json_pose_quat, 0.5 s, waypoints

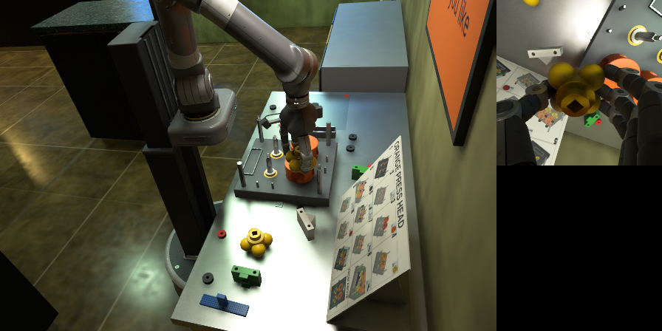R 434 -260 209, 0 0 -100, -31 95 0, 61, tips 0 -48 176, 30 42 178, 0 36 177, -30 42 178. Base. Camera 503 -1075 863, -21 75 -63, 98 16 -14
{"arm": {"position": [0.434, -0.260, 0.209], "rotation": [0.002, 0.158, -0.987, 0.000], "gripper": 0.061, "thumb": [0.000, -0.048, 0.176], "index": [0.030, 0.042, 0.178], "middle": [0.000, 0.036, 0.177], "ring": [-0.030, 0.042, 0.178]}, "base": [0.000, 0.000, 0.000]}

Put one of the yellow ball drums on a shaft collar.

{"arm": {"position": [0.431, -0.266, 0.195], "rotation": [0.004, 0.157, -0.988, 0.002], "gripper": 0.046, "thumb": [0.000, -0.031, 0.173], "index": [0.030, 0.030, 0.176], "middle": [0.000, 0.032, 0.176], "ring": [-0.030, 0.030, 0.176]}, "base": [0.000, 0.000, -0.001]}
